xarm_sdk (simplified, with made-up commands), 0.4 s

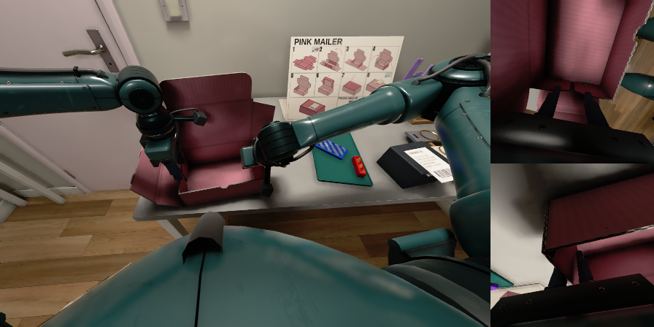R 421 -107 42, 53 2 -85, -3 100 1, 18. L 406 109 80, 0 -1 -100, -100 4 0, 44. Base. Head -10 49. Camera 105 -14 417, 64 -12 -76, -18 -98 0
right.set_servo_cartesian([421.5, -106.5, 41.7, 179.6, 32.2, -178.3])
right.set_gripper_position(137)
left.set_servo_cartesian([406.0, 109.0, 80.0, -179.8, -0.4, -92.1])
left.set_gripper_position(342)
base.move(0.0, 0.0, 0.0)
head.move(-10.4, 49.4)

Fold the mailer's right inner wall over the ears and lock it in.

right.set_servo_cartesian([422.9, -109.2, 42.4, 179.9, 32.2, -178.4])
right.set_gripper_position(3)
left.set_servo_cartesian([404.6, 110.1, 71.0, -180.4, -0.1, -91.9])
left.set_gripper_position(345)
base.move(-0.1, -0.1, 0.0)
